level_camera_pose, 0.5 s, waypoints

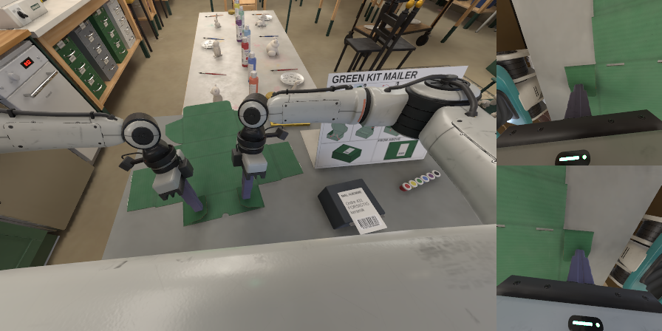R -7 476 203, -8 94 -34, 25 -31 -92, 0. L -152 481 166, 24 93 -28, -19 33 92, 0. Base. Head -5 57. Camera 512, 0 84 54, 100 0 0
R498619301492594466525469408000 L462620292524593472481533592000 B500500500 E500500

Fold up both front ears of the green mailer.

R501609325494600494524496403000 L453609307513598488478514596000
